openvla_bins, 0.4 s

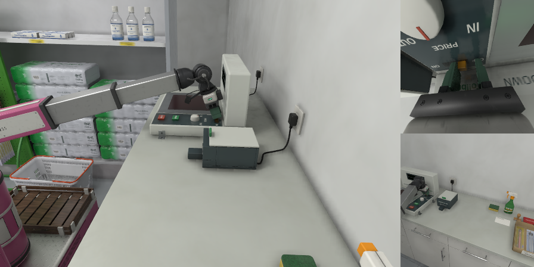R 70 -86 1079, 35 84 41, 3 -45 89, 33. Camera 481, 2 -89 -45

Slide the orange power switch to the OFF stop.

127 125 127 128 128 128 88
